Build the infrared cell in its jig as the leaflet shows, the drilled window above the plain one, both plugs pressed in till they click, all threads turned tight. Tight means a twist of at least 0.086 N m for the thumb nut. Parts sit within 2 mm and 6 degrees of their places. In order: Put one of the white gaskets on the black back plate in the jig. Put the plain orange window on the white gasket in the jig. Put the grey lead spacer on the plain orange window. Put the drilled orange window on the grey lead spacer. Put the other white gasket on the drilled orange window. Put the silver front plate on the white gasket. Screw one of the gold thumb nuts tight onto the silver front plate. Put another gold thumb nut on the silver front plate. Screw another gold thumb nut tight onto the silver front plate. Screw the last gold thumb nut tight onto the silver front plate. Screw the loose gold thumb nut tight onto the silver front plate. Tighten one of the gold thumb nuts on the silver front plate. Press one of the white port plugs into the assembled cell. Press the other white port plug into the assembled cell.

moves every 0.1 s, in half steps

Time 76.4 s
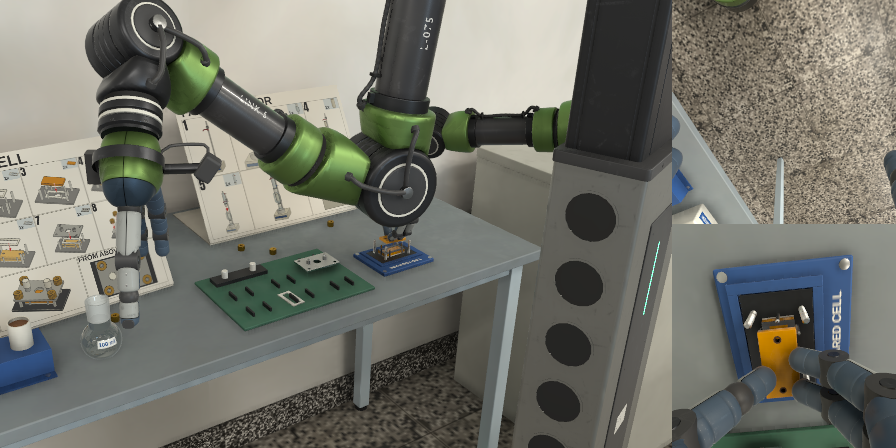C524 R532656594494600495556500417009t500486645i512512646m488512646e620576546 L452591418500600500509500400126t500575645i512426647m488426647e517581467

R499514497
R498518499
R501518498
R501516498
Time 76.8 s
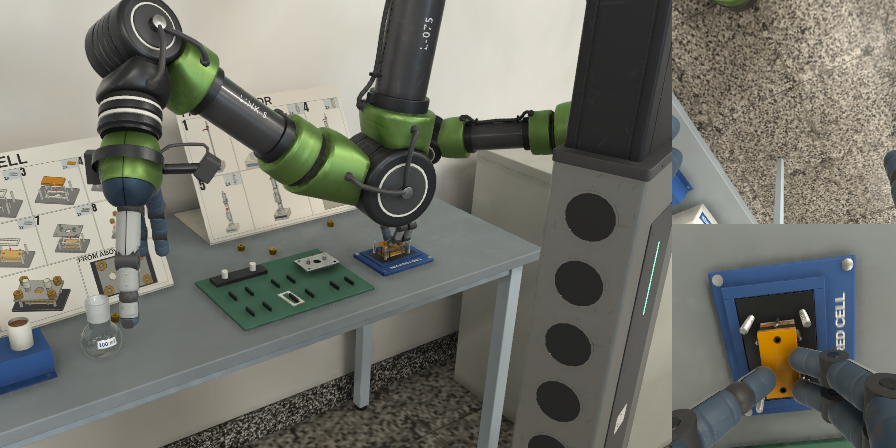C524 R532659593496600498555500417009t500486645i512512646m488512646e619577548 L452591418500600500509500400126t500575645i512426647m488426647e517581467

hold
R502504501
Rt500507497i500495498m500495498
Rt500500499i500501499m500501499
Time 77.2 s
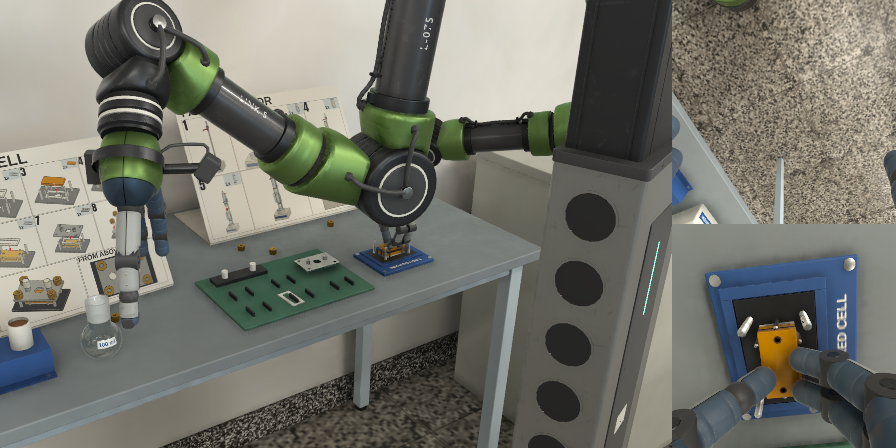C524 R532660593496600498555500417009t500486645i512512646m488512646e619577548 L452591418500600500509500400126t500575645i512426647m488426647e517581467

Rt500495501i500506500m500505500
Rt500494501i500506500m500506500
hold
R503498499
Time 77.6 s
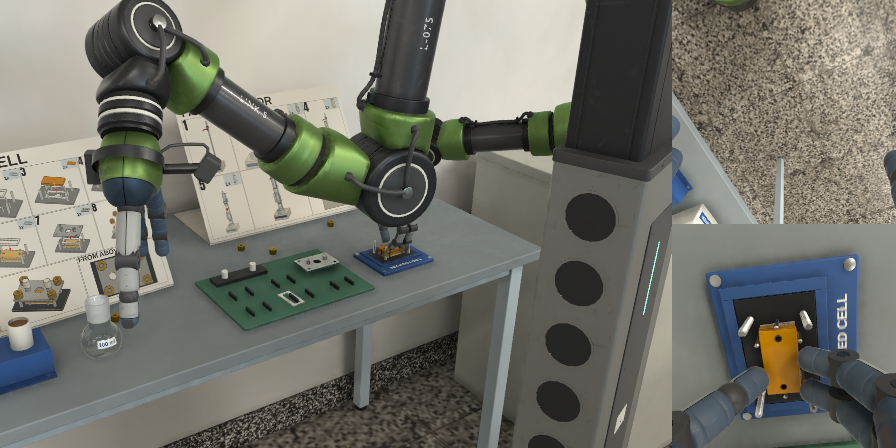C524 R532660593496600498555500417019t500481645i512518646m488518646e619577548 L452591418500600500509500400126t500575645i512426647m488426647e517581467

R504482500
R505466503501500498500
R509454508503498495500
R513452513504498493500
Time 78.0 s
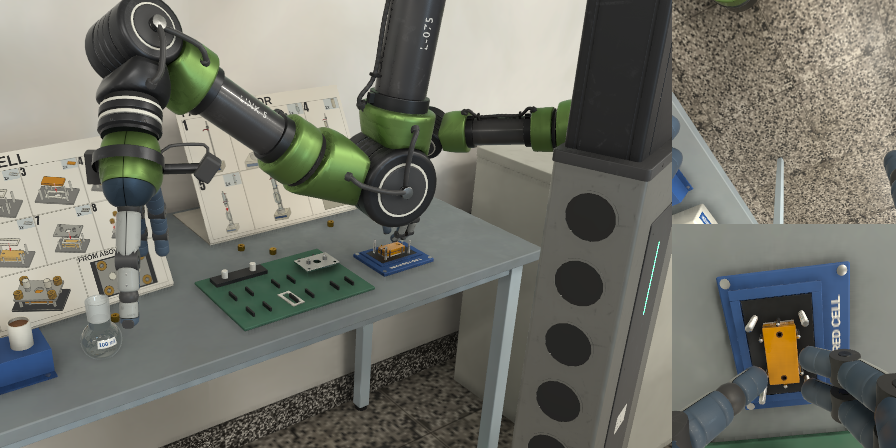C524 R533654594498600499556500417021t500481645i512518646m488518646e620576548 L452591418500600500509500400126t500575645i512426647m488426647e517581467

R513464510504498493500
hold
R505494503
hold
R502500501
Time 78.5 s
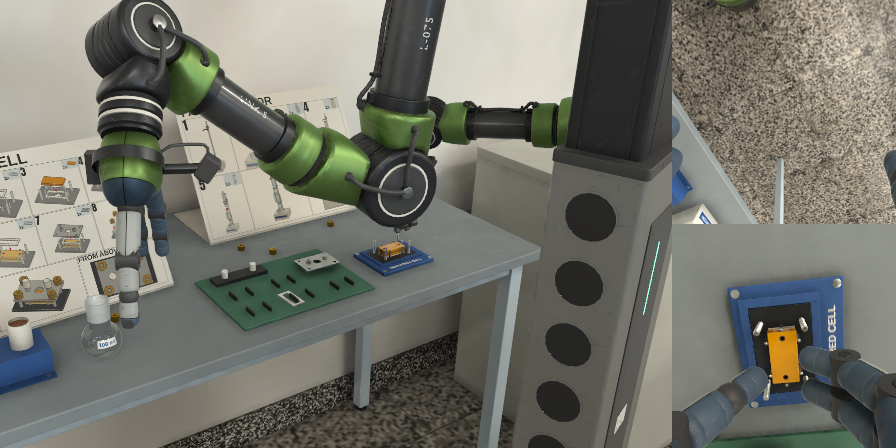C524 R534651595500600500556500417021t500481645i512518646m488518646e621576547 L452591418500600500509500400126t500575645i512426647m488426647e517581467

hold
R494500494500504500500
R481498482502514501500
R461496463502528501500
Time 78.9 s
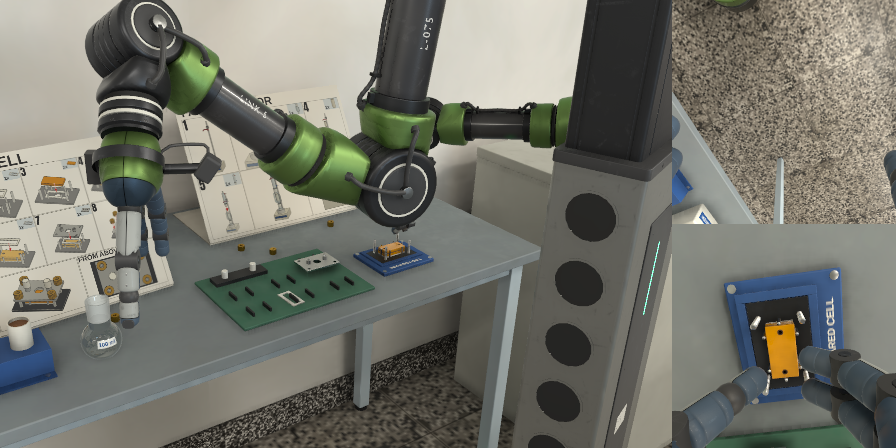C524 R532651594500600501552500415021t500481645i512518646m488518646e620576548 L452591418500600500509500400126t500575645i512426647m488426647e517581467

R439494443501544503500
R424494429499556502500
R414496421500564500500
R412500417500570500500
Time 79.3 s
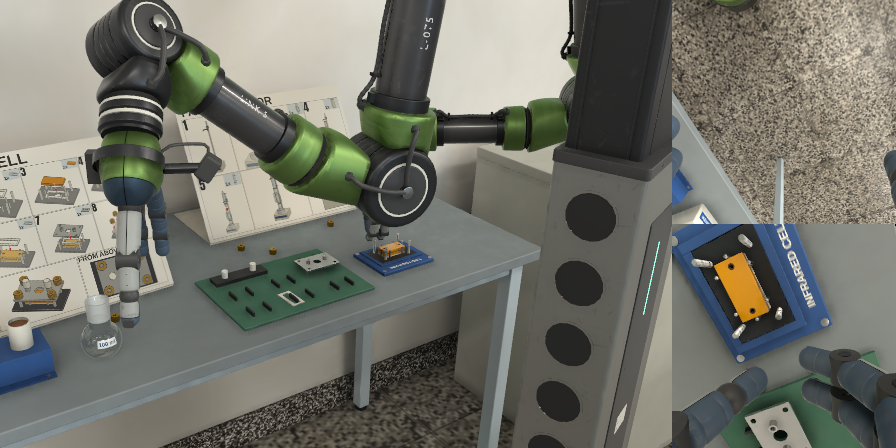C524 R521650583499600501527501404021t500481645i512518646m488518646e611580558 L452591418500600500509500400126t500575645i512426647m488426647e517581467

R410504416500576500500
R410508416500580500500
R410510416500582500500
R412512417501582498500
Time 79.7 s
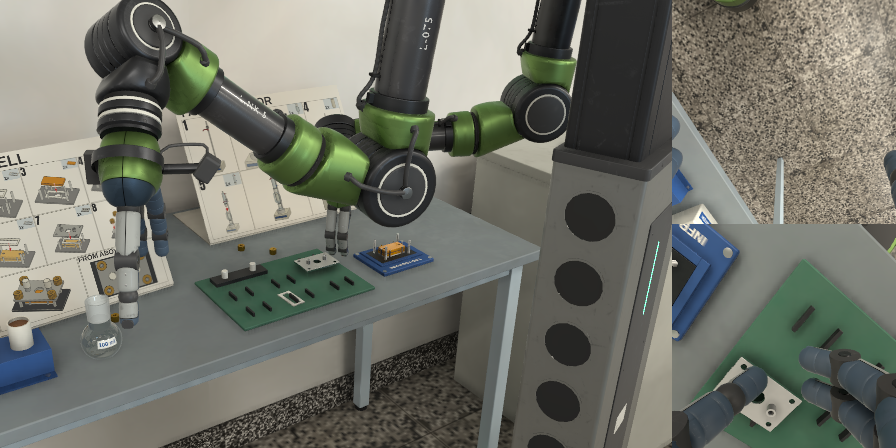C524 R503652567500600502475502403021t500481645i512518646m488518646e587581559 L452591418500600500509500400126t500575645i512426647m488426647e517581467

R412514417498582499500
R415516419498578499500
R418522423498574499500
R431524433501564498500
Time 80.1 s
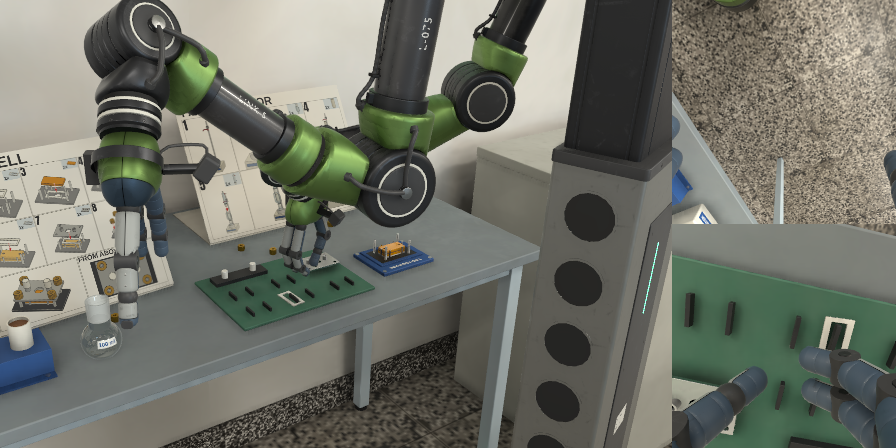C524 R490655555501600502439502421021t500481645i512518646m488518646e561576554 L452591418500600500509500400126t500575645i512426647m488426647e517581467

R446522449500548500500
R468516467500532500500
R486508485
hold
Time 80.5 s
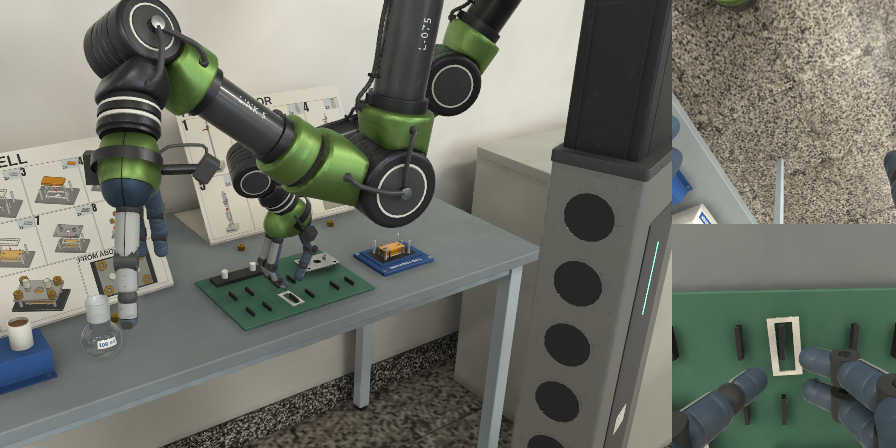C524 R482659548502600502422503437021t500481645i512518646m488518646e546568550 L452591418500600500509500400126t500575645i512426647m488426647e517581467

hold
hold
hold
R503514499
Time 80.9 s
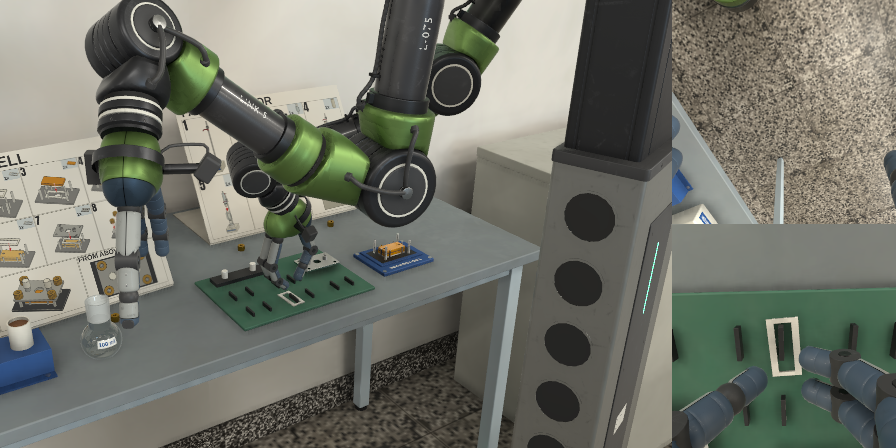C524 R482659548502600502422502438021t500481645i512518646m488518646e545568550 L452591418500600500509500400126t500575645i512426647m488426647e517581467

R504528500
R504534500498500499500
R504530500
R503522499
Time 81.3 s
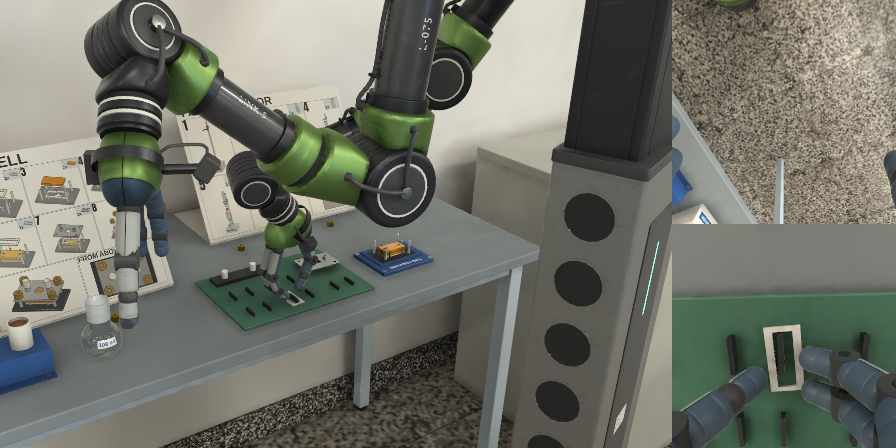C524 R482664548502600501422503438021t500481645i512518646m488518646e541566550 L452591418500600500509500400126t500575645i512426647m488426647e517581467

R504518500
hold
R504504500t500504500i500496500m500496500
Rt500505500
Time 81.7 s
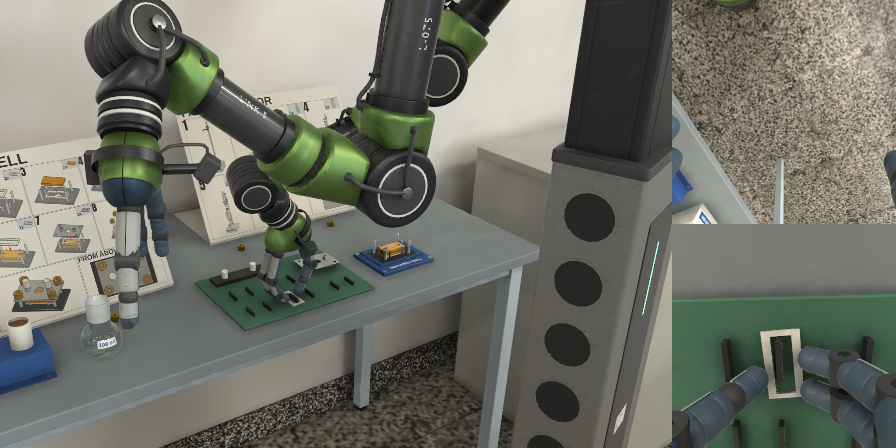C524 R482666547502600501422502437019t500481645i512517646m488517646e539564549 L452591418500600500509500400126t500575645i512426647m488426647e517581467

Rt500505500
Rt500505500i500496500m500496500
Rt500504500i500496500m500496500
Ri500496500m500496500
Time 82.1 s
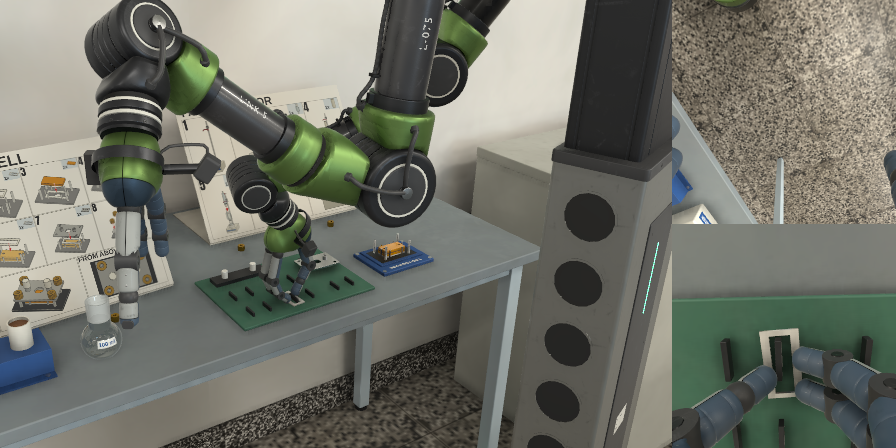C524 R482666547502600501422502438010t500487646i512514646m488514646e539564549 L452591418500600500509500400126t500575645i512426647m488426647e517581467

Rt500502499i500499500m500499500
Rt500505498i500497499m500498499
Rt500508497i500496498m500496498
hold
Rt500507497
hold
R504502500
R504496500
R504488500
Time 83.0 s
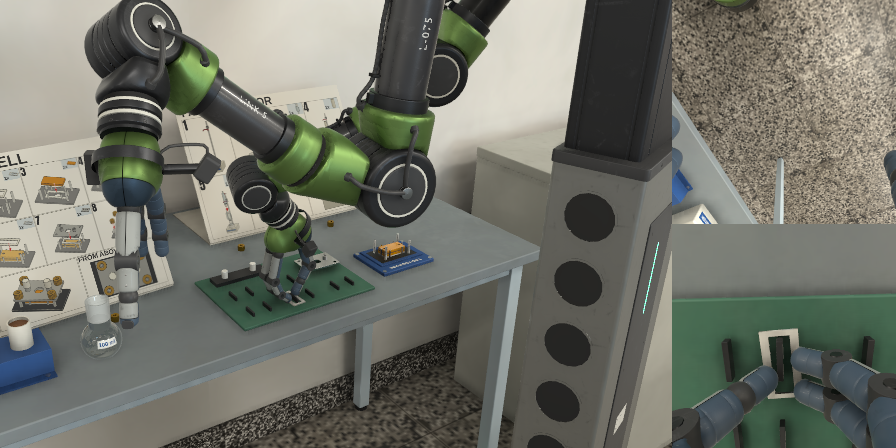C524 R482666547502600501422502438009t500487645i512513646m488513646e540565549 L452591418500600500509500400126t500575645i512426647m488426647e517581467

R504478500
R503470502
R513466510502488501500
R526464523502474501500
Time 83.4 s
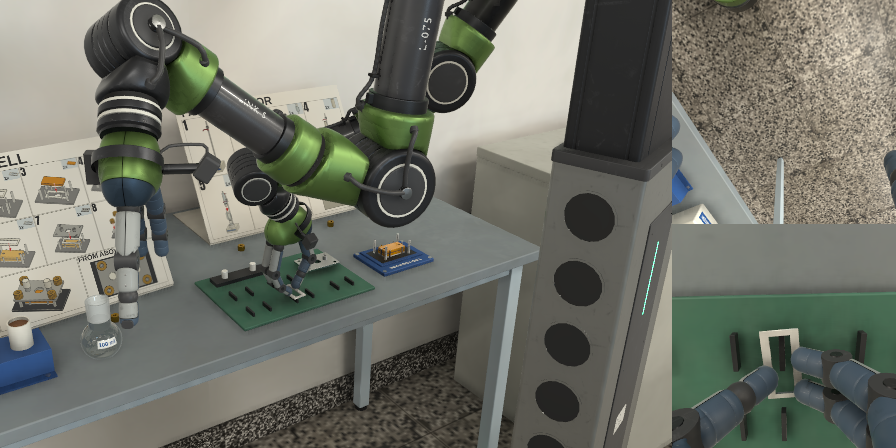C524 R483662548502600501423502436009t500487645i512513646m488513646e544568550 L452591418500600500509500400126t500575645i512426647m488426647e517581467

R545460541501454503500
R562456556501438503500
R576458568501428503500
R583464575501422503500
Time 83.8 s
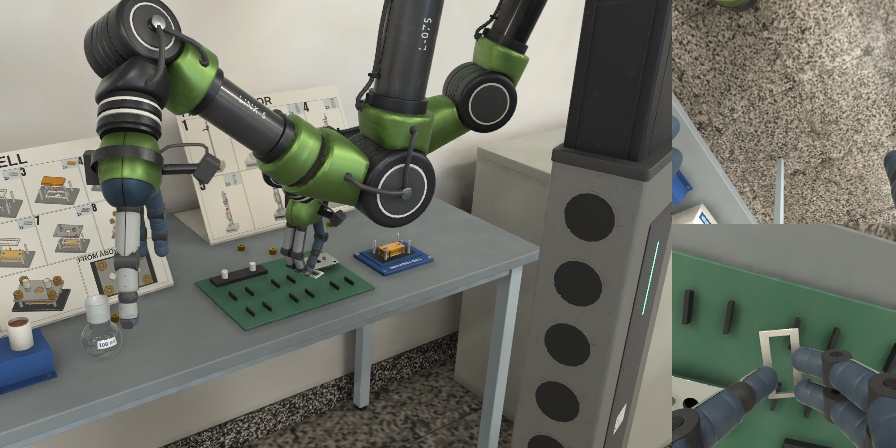C524 R492655556500600502447501415009t500487645i512513646m488513646e565577555 L452591418500600500509500400126t500575645i512426647m488426647e517581467

R585470576501418503500
R586474579502416504500
R586476579501416505500
R588478583500418504500
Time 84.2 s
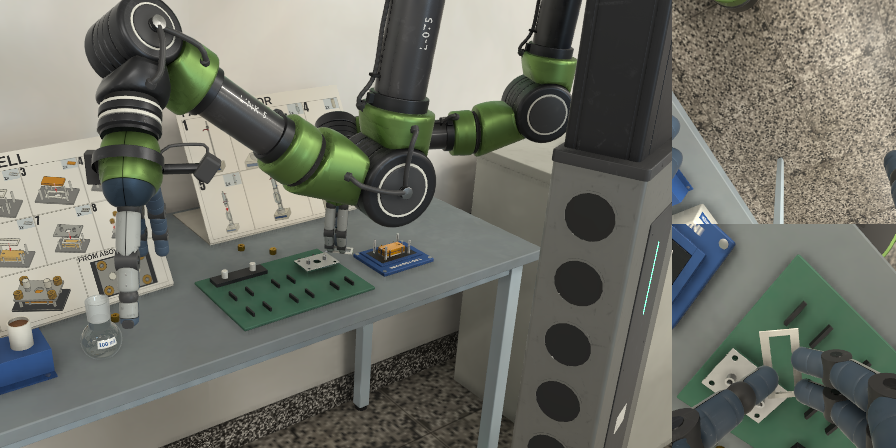C524 R504651567498600501486500401009t500488645i512513646m488513646e591581559 L452591418500600500509500400126t500575645i512426647m488426647e517581467

R593484586500418504500
R597492591500420504500
R600508590500426504500
R594522584500436504500
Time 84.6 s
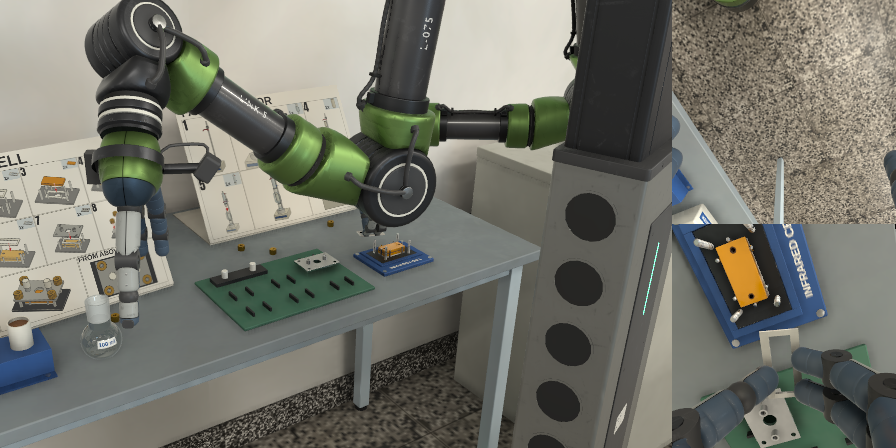C524 R522649584497600497539499408009t500488645i512513646m488513646e614579556 L452591418500600500509500400126t500575645i512426647m488426647e517581467

R573540565500456504500
R548548545
R524538522501492503500
R510520511
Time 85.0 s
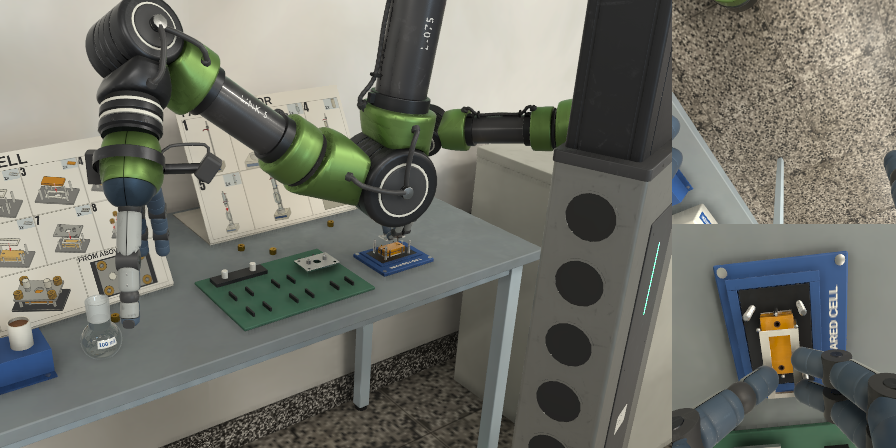C524 R531655593496600496556499417009t500488645i512513646m488513646e620576547 L452591418500600500509500400126t500575645i512426647m488426647e517581467

hold
hold
hold
R501510498
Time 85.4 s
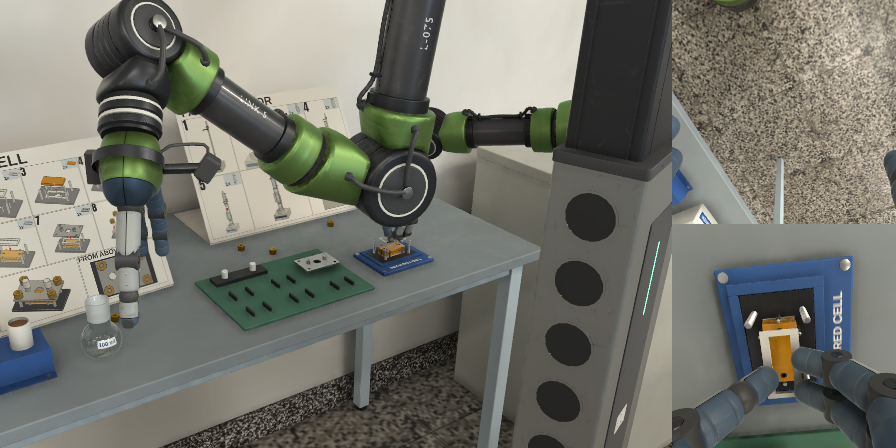C524 R532656594495600496557500418008t500488645i512513646m488513646e620576547 L452591418500600500509500400126t500575645i512426647m488426647e517581467

R500518500502500501500
R500522500
R500518500
hold
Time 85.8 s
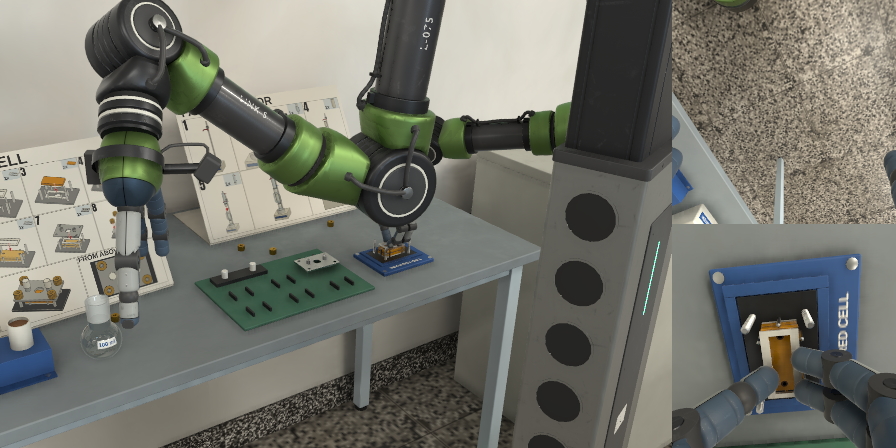C524 R531660593495600497557500418008t500488645i512513646m488513646e619577547 L452591418500600500509500400126t500575645i512426647m488426647e517581467

hold
Rt500503498i500497499m500498499
Rt500497500i500502500m500502500
Rt500493501i500504501m500504501
